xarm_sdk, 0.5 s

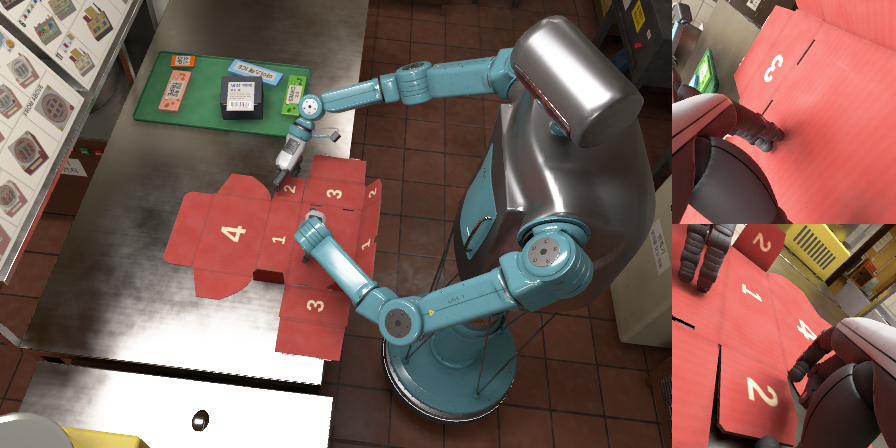R 593 -171 859, 11 21 -97, 43 87 24, 35, tips 15 12 109, 15 81 110, 6 44 74. L 505 1 865, 22 -1 -98, 3 100 -1, 96, tips 16 10 123, 22 -106 124, 4 -107 125. Base. Camera 407 751 2115, 2 -54 -84, -99 -11 4
right.set_servo_cartesian([592.7, -171.2, 859.0, 166.1, 0.1, 153.6])
right.set_gripper_position(309)
right.move_thumb(14.8, 12.2, 109.4)
right.move_index(15.5, 80.6, 110.2)
right.move_middle(6.0, 43.7, 74.0)
left.set_servo_cartesian([504.6, 0.6, 864.6, -179.6, 12.7, 178.3])
left.set_gripper_position(850)
left.move_thumb(15.5, 10.2, 122.5)
left.move_index(21.5, -106.0, 124.1)
left.move_middle(4.0, -107.4, 125.3)
base.move(0.0, 0.0, 0.0)

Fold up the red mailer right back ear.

right.set_servo_cartesian([600.3, -113.6, 899.8, 170.1, -0.2, 143.8])
right.set_gripper_position(290)
right.move_thumb(16.1, 13.9, 109.1)
right.move_index(15.5, 80.7, 110.2)
right.move_middle(6.0, 43.7, 74.1)
left.set_servo_cartesian([503.4, 1.8, 852.6, -181.0, 11.9, 178.1])
left.move_thumb(17.2, 6.9, 123.4)
left.move_index(22.0, -107.4, 123.6)
left.move_middle(4.7, -110.0, 125.2)
base.move(0.0, -0.3, 0.0)
